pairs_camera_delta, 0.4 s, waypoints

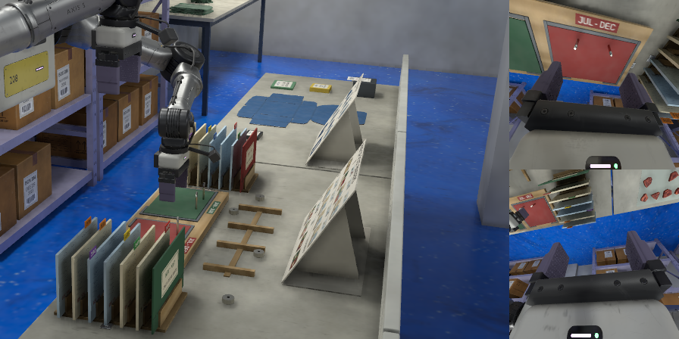R -249 -163 1394, -6 94 33, -20 31 -93, 94. L -204 50 1905, -5 94 33, -19 32 -93, 94. Base. Camera 862, 6 -94 -33

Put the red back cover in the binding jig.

R: position x=+0 y=+0 z=+0 | L: position x=-7 y=+113 z=+40 rotation rx=+0.1 ry=+0.1 rz=-0.2 | base forward=+0 left=+0 turn_left=+0.0
